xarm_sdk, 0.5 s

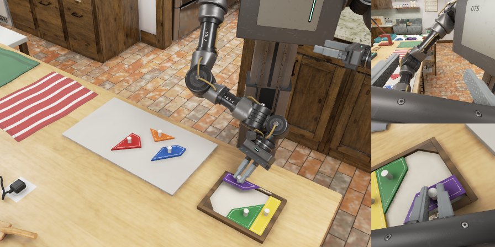R 604 -99 52, 59 -48 -65, -64 -77 0, 14. L 367 99 435, -41 -91 -7, -88 41 -25, 110. Camera 1509 -152 1006, -76 -11 -64, -17 98 3
right.set_servo_cartesian([604.2, -99.0, 51.6, -179.8, -49.5, -39.8])
right.set_gripper_position(107)
left.set_servo_cartesian([366.5, 99.0, 434.9, -105.8, -75.1, 171.0])
left.set_gripper_position(850)

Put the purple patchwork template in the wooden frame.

right.set_servo_cartesian([604.1, -99.6, 48.0, -179.7, -49.5, -39.9])
right.set_gripper_position(1)
left.set_servo_cartesian([366.4, 98.7, 435.0, -105.8, -75.1, 171.0])
